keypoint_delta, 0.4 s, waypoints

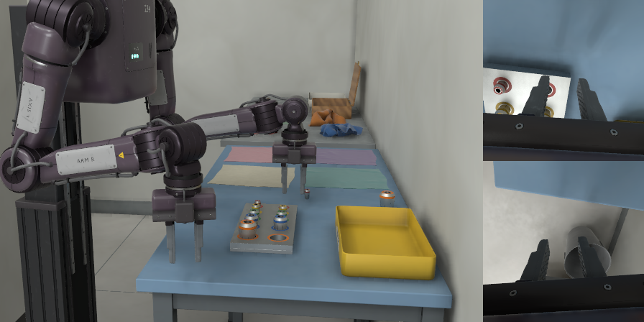R -102 418 1014, 0 100 1, 99 0 12, 35. L 136 430 1492, 0 100 -1, 100 0 -9, 34. Base. Camera 493, 0 23 97, 100 0 0

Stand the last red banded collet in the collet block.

R500500500500500500500500500 L547507614502499501502500500 B500500500
